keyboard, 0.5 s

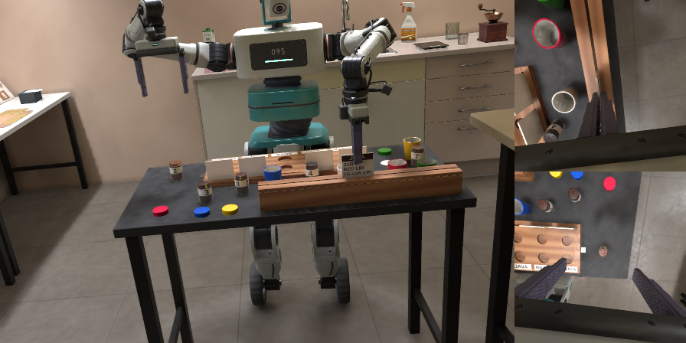R -334 322 1625, 0 100 0, -100 0 9, 128. L 235 515 1352, 0 100 0, -1 0 -100, 3. Base. Camera 642, -4 36 93, 99 10 0

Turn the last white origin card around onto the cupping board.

L> a12 r57 w14 e7 x3
